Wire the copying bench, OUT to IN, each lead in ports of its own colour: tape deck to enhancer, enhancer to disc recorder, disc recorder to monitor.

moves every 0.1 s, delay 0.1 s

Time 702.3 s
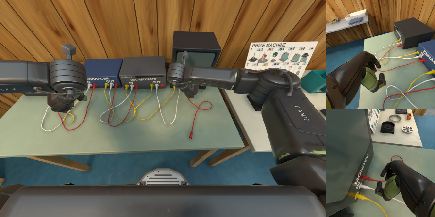C554 R529608363490584553595524479007t518531607i518563608m506543574r490541563l478539559e575551312 L411582325493591540598500518007t518469607i518437608m506457574r490460566l478461560e376521278 E500554

R500496487499518499500i500499500r500500502e483481506
R501500490499518499500e482484506
R501499490498518499500e482485504 Le500499500
R501498490498518499500r500499501e483484503
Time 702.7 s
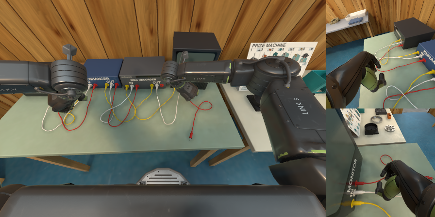C554 R530608358506585552586522453007t518531607i518563608m506543574r490541565l478539559e568544314 L411582325493591540598500518007t518469607i518437608m506457574r490460566l478461560e377521278 E500554

R501499489499518499500e485488502
R501498490499518499500e487490501
R502499490498518500500e488491501
R501499490498518500500e489495501
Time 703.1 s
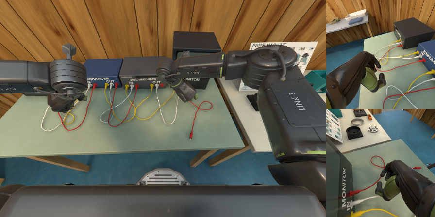C554 R531607353521586546570520431007t518531607i518563608m506543574r490540566l478539559e562539315 L411582325493591540598500518007t518469607i518437608m506457574r490460566l478461560e377521278 E500554

R502499490499518500500e491497501
R502500490499518500500e491497501
R502499490498518500500e493500501
R501499490498518500500
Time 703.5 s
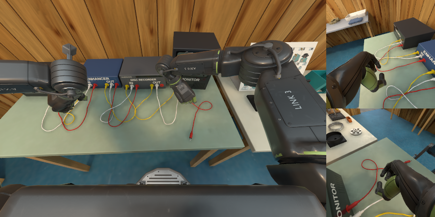C554 R531607349533587537548518414007t518531607i518563608m506543574r490540566l478539559e559538315 L411582325493591540598500518007t518469607i518437608m506457574r490460566l478461560e377521278 E500554

R501500490498518500500
R502499490498518500500
R502499490499518500500
R502499490499518500500
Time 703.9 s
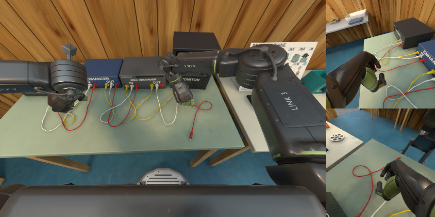C554 R532607344542587524522516404007t518531607i518563608m506543574r490540566l478539559e559540315 L411582325493591540598500518007t518469607i518437608m506457574r490460566l478461560e377521278 E500554

R502499490498518501500
R503499490498518501500
R503499490499518500500
R502499491499518500500
